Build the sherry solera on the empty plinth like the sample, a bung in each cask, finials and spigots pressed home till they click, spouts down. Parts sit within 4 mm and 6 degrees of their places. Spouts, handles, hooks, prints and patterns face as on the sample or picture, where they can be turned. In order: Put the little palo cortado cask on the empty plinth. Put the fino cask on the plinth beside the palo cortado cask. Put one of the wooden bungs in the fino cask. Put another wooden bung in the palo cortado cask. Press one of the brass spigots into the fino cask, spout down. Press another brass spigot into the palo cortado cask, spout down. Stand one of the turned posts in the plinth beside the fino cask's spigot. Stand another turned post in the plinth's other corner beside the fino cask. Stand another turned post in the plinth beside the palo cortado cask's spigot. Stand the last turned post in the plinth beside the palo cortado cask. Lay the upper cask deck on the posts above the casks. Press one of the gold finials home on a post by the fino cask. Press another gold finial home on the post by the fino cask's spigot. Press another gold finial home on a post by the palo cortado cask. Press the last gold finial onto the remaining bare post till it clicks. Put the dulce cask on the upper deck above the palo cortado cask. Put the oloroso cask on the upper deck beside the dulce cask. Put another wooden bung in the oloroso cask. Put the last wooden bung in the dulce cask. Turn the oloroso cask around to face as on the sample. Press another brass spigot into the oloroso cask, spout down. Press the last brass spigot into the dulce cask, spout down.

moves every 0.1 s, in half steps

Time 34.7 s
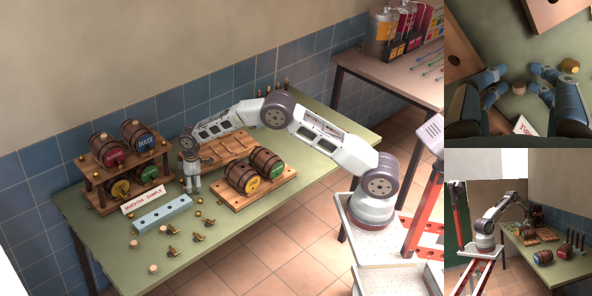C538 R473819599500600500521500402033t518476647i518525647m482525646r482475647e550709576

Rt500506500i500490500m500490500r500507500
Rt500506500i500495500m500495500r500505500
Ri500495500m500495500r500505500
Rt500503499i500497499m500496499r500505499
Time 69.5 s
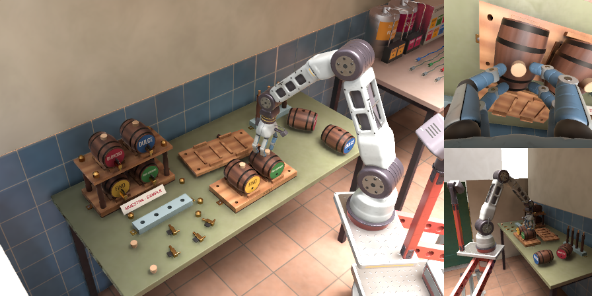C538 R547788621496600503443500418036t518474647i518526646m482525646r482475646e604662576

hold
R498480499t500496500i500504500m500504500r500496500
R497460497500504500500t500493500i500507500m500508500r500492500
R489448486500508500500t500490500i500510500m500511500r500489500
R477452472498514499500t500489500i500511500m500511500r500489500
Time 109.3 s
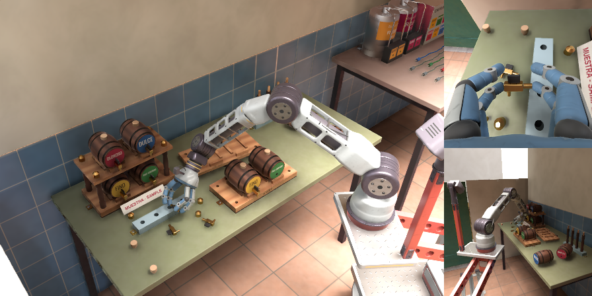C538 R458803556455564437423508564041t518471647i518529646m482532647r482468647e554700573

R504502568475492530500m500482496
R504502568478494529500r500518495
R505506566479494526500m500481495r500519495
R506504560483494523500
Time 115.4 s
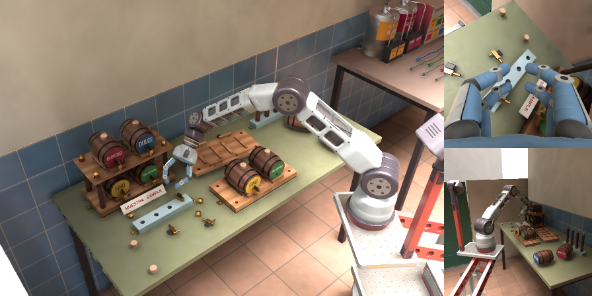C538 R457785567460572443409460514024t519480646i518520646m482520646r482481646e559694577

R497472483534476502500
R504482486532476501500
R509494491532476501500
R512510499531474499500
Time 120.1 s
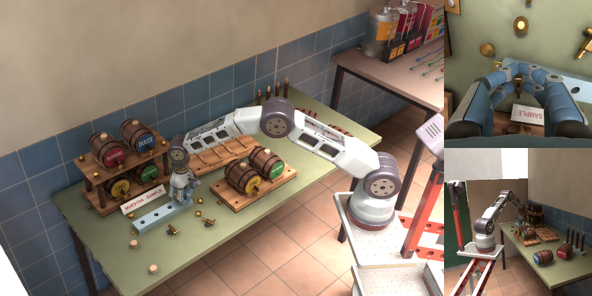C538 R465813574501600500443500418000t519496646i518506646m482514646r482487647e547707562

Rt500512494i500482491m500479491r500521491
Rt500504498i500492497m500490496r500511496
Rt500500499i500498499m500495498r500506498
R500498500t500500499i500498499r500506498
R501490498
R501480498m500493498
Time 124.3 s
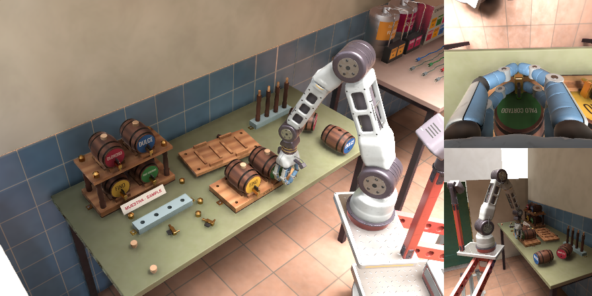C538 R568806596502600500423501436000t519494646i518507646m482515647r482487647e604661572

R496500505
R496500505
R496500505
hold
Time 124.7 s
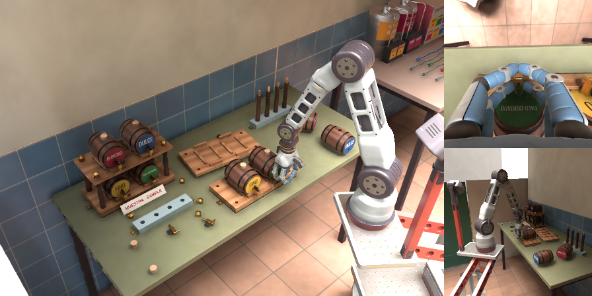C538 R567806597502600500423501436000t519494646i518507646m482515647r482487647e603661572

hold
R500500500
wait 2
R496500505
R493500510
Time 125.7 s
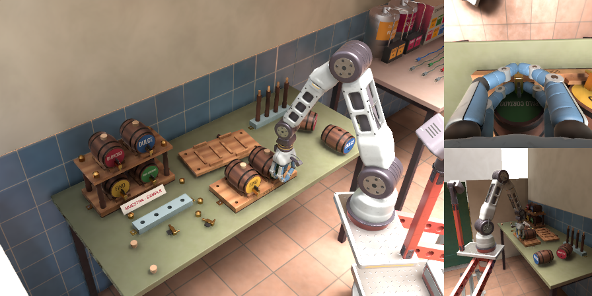C538 R565807600502600500423501436000t519494646i518507646m482515647r482487647e602662574

R488498512
R487500514
hold
hold
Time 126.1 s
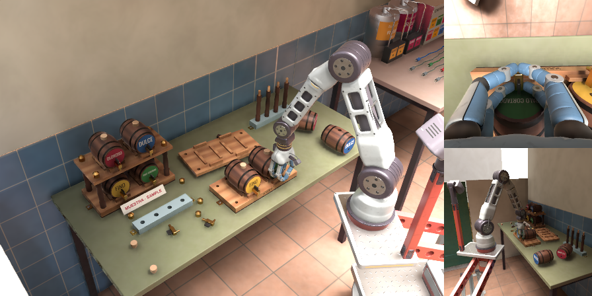C538 R564806601502600500423502436000t519494646i518507646m482515647r482487647e601662575

R497500503
R501500498500500500500
R504500495
R506502492
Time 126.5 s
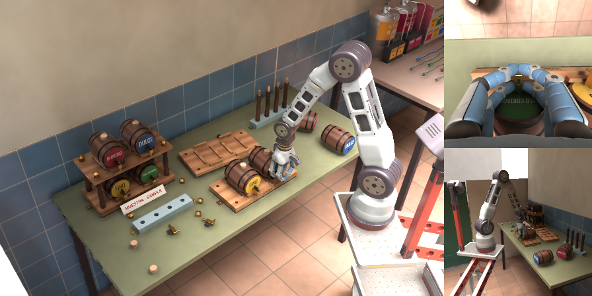C538 R565806601502600500423502436000t519494646i518507646m482515647r482487647e602662575

R505500494
hold
R503500499500498500500
R500500500
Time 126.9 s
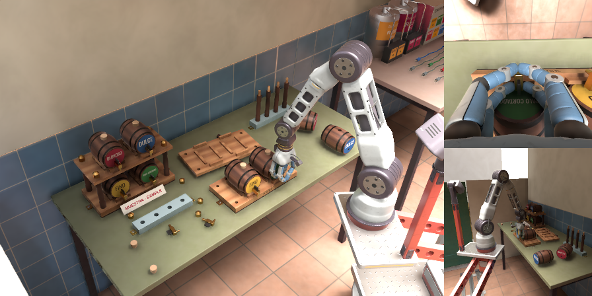C538 R565807600502600500424502435000t519494646i518507646m482515647r482487647e602662574

hold
Rt500501500i500499499m500494498r500505498
Rt500493500i500506500m500500499r500499499
Rt500486501i500514501m500505500r500493500
Rt500484501i500515501m500507500r500491500
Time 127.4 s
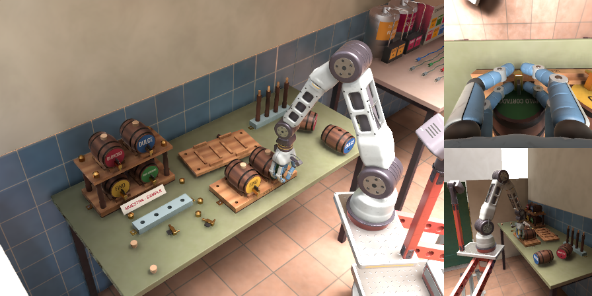C538 R565807600502600500424502435015t519484646i518515646m482517647r482483647e602662574

Rm500507500r500492500
Rt500496500m500504500
Rr500498500
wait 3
R506482492t500497500i500503500m500503500r500497500
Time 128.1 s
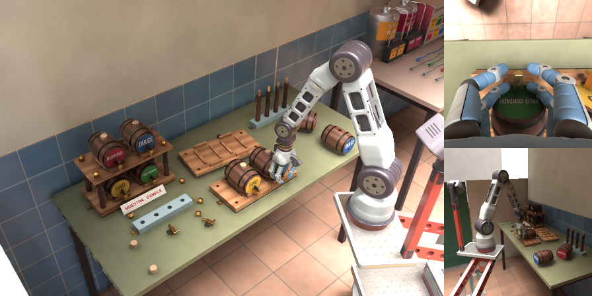C538 R565807600502600500424502435030t519477647i518523647m482523647r482477647e602662574

R512462488m500504500r500496500
R512442488i500503500r500497500
R508434493500496500500t500499500
R504416495499492502500
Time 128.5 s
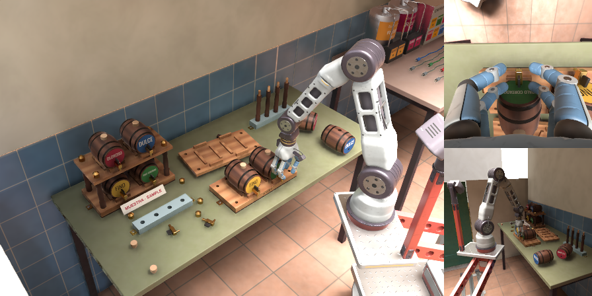C538 R567797598502600500424501435036t519474647i518526647m482526647r482474647e611657568

R500400500499488502500
R499388506499488502500
R496388514501486503500
R495400531500486504500
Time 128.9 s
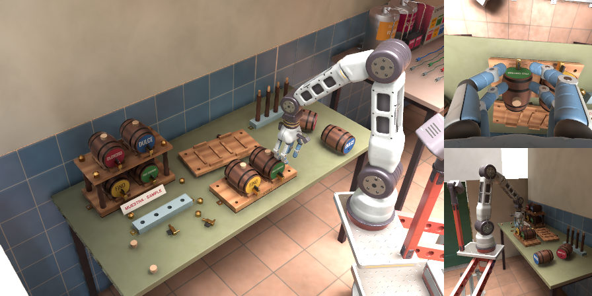C538 R567775599500600500430500428036t519474647i518526647m482526647r482474647e627653558

R489416548500484504500
R485436572499484502500
R481454590501484503500
R478478606501482503500
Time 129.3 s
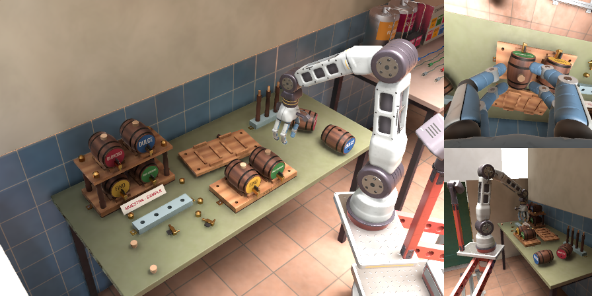C538 R564761612497600500439498421036t519474647i518526647m482526647r482474647e628653559

R477490613502480505500
R476500616502480505500
R477500617504480506500
R476502616505480504500
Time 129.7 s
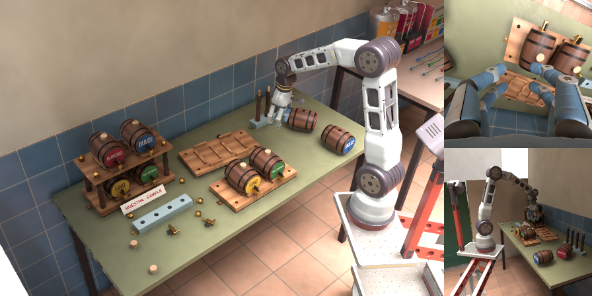C538 R559760635494600500450497413036t519474647i518526647m482526647r482474647e619656572

R476500616505480504500
R476502616502480505500
R477502617502480505500
R477502617504480506500
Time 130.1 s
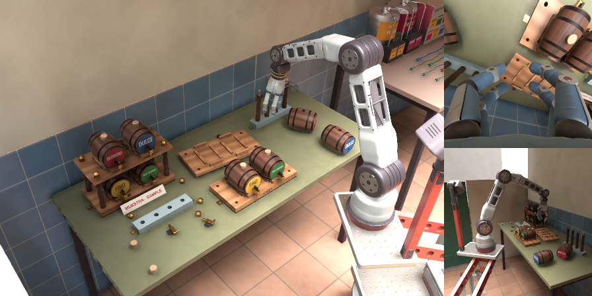C538 R555760658490600500463496407036t519474647i518526647m482526647r482474647e612663588

R476500616505480504500
R476500616505480504500
R476502616505482504500
R477502617504484506500
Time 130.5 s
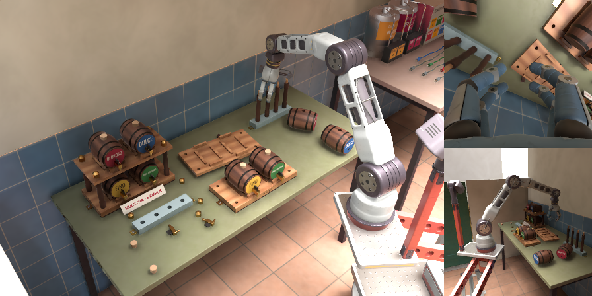C538 R550760682487599501477498403036t519474647i518526647m482526647r482474647e605674604

R477506615505484504500
R477510608505486504500
R480516597503488503500
R486524579503490503500
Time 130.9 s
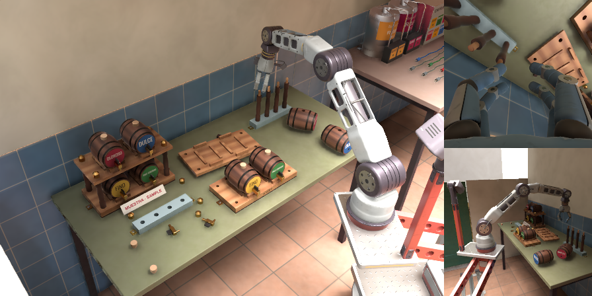C538 R545762704485599501487499401036t519474647i518526647m482526647r482474647e600691621

R489532559
R492532536504496502500
R496530518502496501500
R499516506
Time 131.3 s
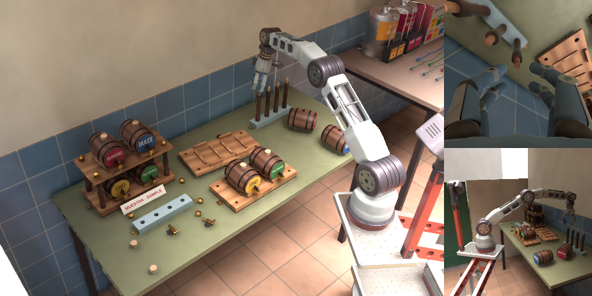C538 R544768712484599501491500400036t519474647i518526647m482526647r482474647e598702628

hold
R500500500
hold
hold
R498508499
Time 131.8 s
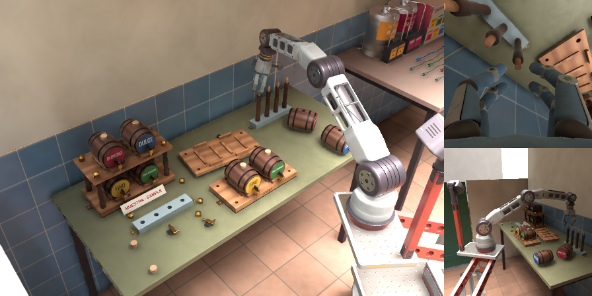C538 R544769713483599501491500400036t519474647i518526647m482526647r482474647e598702629

R497516501
R496528500
R496534500
R496538500
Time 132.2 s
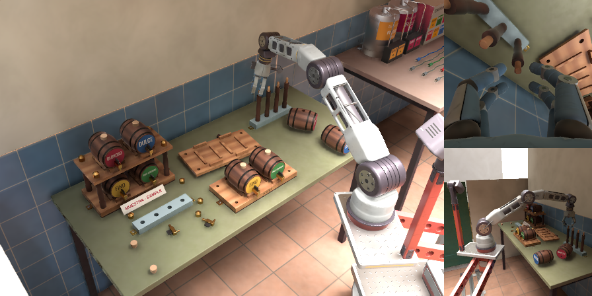C538 R543774713484599501491500400036t519474647i518526647m482526647r482474647e597703629

R497536501
R497532501
R496526500
R497518501
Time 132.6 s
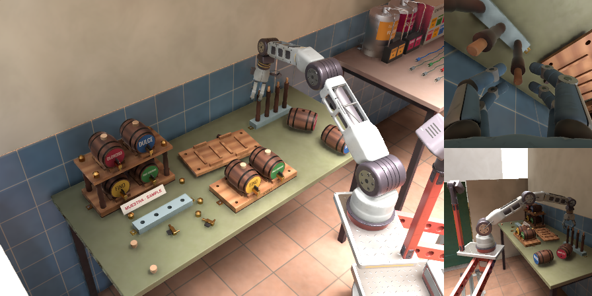C538 R542780713484599501491500400036t519474647i518526647m482526647r482474647e596705630

R498512499
R500506500
hold
hold
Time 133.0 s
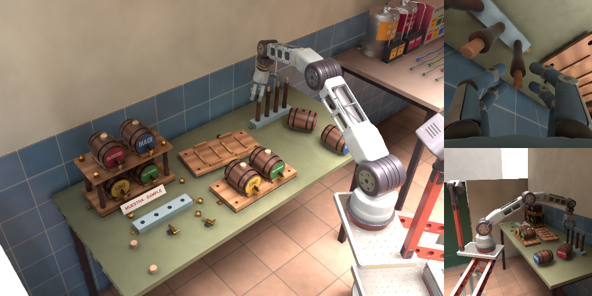C538 R542782713484599501491500400036t519474647i518526647m482526647r482474647e596705630

hold
Rt500504500i500496500m500496500r500504500
Rt500507500i500492500m500492500r500507500
Rt500510500i500489500m500490500r500510500
Rt500505500i500494500r500507500
Rt500505500i500494500m500494500r500505500
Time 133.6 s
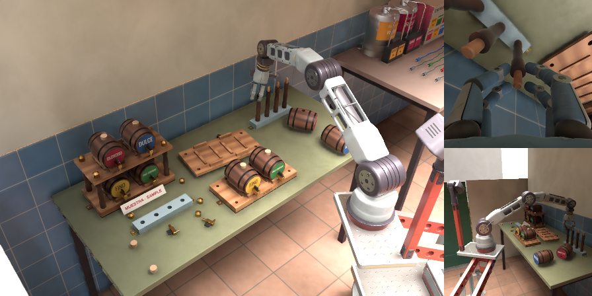C538 R542782713483599501491500400020t519482647i518518647m482518647r482483647e596705630

Rt500502499i500497499m500498499r500502499
Rt500512495i500482492m500485493r500515493
Rt500522489i500469483m500472485r500528485
Rt500526487i500464480m500470483r500530483
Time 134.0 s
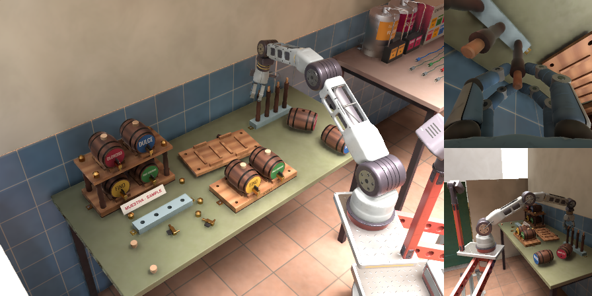C538 R542782713484599501491500400017t519484646i518516646m482505642r482494642e596705630

Rm500478488r500522488
Rm500479488
Rt500524488i500466481r500521488
Rt500523489i500467483m500480489r500520489
R500498500i500468483m500481489r500519489
R500488500i500468484r500519490
R500478500t500522490r500518490
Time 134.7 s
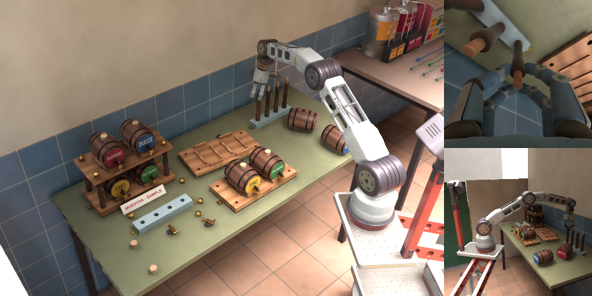C538 R542780713483599501491500400016t519484646i518516646m482505642r482495642e596705630

R500470500i500469484m500482490
R498470499
R494474495
R488478488
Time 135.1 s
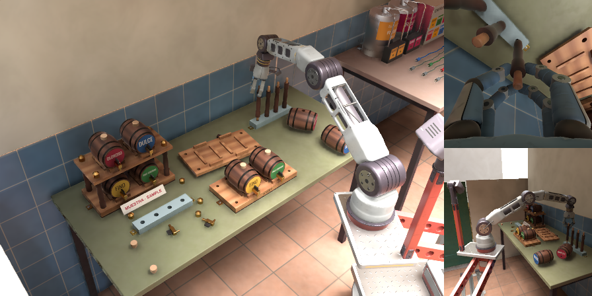C538 R541775712484599501491500400016t519484646i518517646m482505642r482495642e596704629

R474482475t500521490i500470485m500483490r500517490
R461484460
R445484442
R435480431
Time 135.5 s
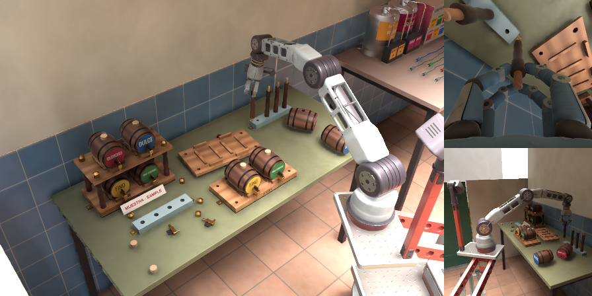C538 R533771703483599502491500400016t519484646i518517646m482505642r482495642e593700624

R424478421
R421478418
R423478412
R429478410
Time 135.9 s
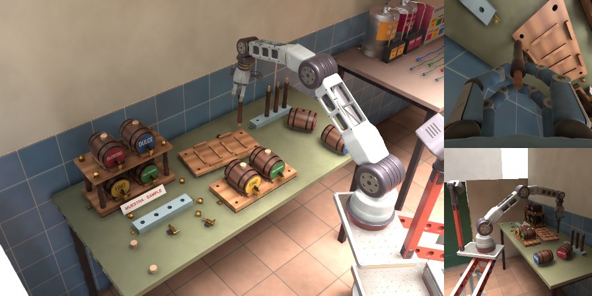C538 R517767687484599502491500400016t519484646i518517646m482505642r482495642e587693615

R435484407
R440486400499500502500
R449488395
R457490392
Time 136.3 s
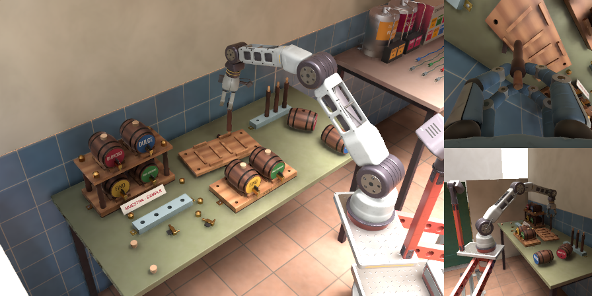C538 R506764667483599502491500400016t519484646i518517646m482505642r482495642e584686603

R465494389
R471498386
R475498385
R477500386
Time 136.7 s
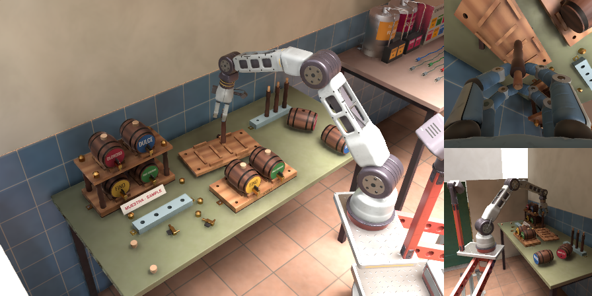C538 R500764644483599502491500400016t519484646i518517646m482505642r482495642e584678591

R478500384
R478500384
R478498384
R479500387
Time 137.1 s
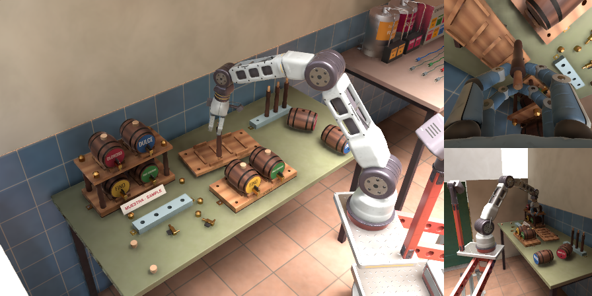C538 R495764621483599502491500400016t519484646i518517646m482505642r482495642e584672579

R477500386
R478500384
R482500384
R490502386
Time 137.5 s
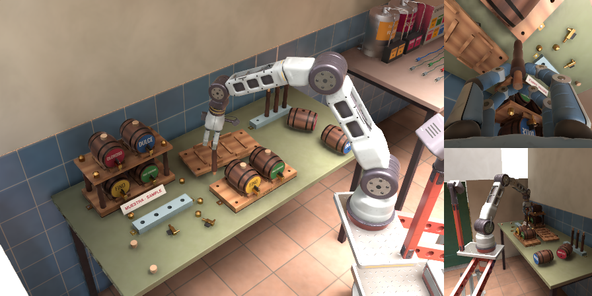C538 R491764598483599502491500400016t519484646i518517646m482505642r482495642e585669569

R504508394
R522514404
R546518422
R564522437
